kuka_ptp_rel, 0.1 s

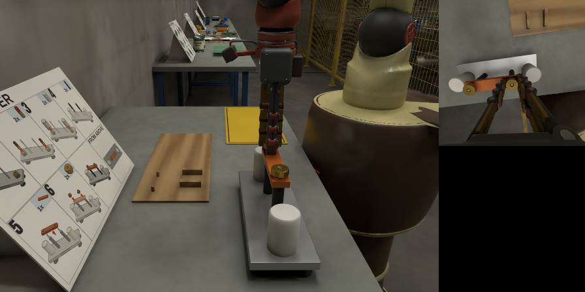R joints -23 -2 34 107 1 42 -133, 438 175 159, -2 0 -100, -42 -91 1, 28. Torso joints 262. Camera 731 699 410, -30 -86 -41, -94 33 0

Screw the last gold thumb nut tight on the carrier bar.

PTP_REL {A1 0.07, A2 -0.02, A3 -0.04, A4 0.07, A5 0.27, A6 0.05, A7 11.64}
GRIP(19.8)
